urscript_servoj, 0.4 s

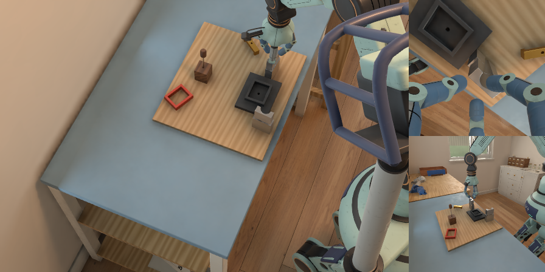R joints 11 31 102 3 40 42, 477 -89 910, -1 2 -100, 57 -82 -2, 26, tips 0 -21 146, 18 10 146, -18 10 146. Torso joints 286. Base. Camera -162 729 2392, 35 -30 -89, -68 -74 -2
servoj([0.1853, 0.5420, 1.7849, 0.0566, 0.7063, 0.7318])
rq_move(209)
set_thumb([0.000, -0.021, 0.146])
set_index([0.018, 0.010, 0.146])
set_middle([-0.018, 0.010, 0.146])
set_torso([0.286])
set_base([0.000, 0.000, 0.0000])

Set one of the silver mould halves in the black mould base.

servoj([0.2039, 0.5506, 1.7852, 0.0430, 0.6879, 0.4819])
rq_move(213)
set_thumb([0.000, -0.022, 0.146])
